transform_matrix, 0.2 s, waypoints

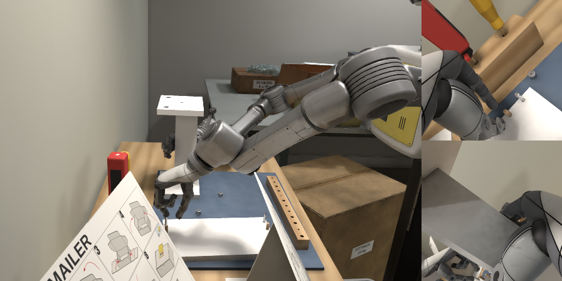R 726 -68 158, -6 100 0, 100 6 0, 91, tips 10 -2 134, 25 104 135, 7 104 136, -11 105 131. L 774 185 84, 1 3 -100, -97 26 0, 6, tips 16 -35 134, 17 -66 136, 6 -47 81, -11 -44 71. Base. Camera 805 1023 590, -13 -93 -35, -99 12 6
right matrix: 0.000 0.998 -0.056 0.726 -0.002 0.056 0.998 -0.068 1.000 0.001 0.002 0.158; gripper: 0.091; thumb: 0.010 -0.002 0.134; index: 0.025 0.104 0.135; middle: 0.007 0.104 0.136; ring: -0.011 0.105 0.131
left matrix: -0.256 -0.967 0.013 0.774 -0.966 0.256 0.035 0.185 -0.037 -0.004 -0.999 0.084; gripper: 0.006; thumb: 0.016 -0.035 0.134; index: 0.017 -0.066 0.136; middle: 0.006 -0.047 0.081; ring: -0.011 -0.044 0.071
base: 0.000 0.000 0.000

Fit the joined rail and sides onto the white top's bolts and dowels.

right matrix: 0.000 0.999 -0.054 0.726 -0.002 0.054 0.999 -0.064 1.000 0.000 0.002 0.158; gripper: 0.090; index: 0.025 0.105 0.136; middle: 0.007 0.105 0.136
left index: 0.016 -0.066 0.135; middle: 0.007 -0.047 0.080
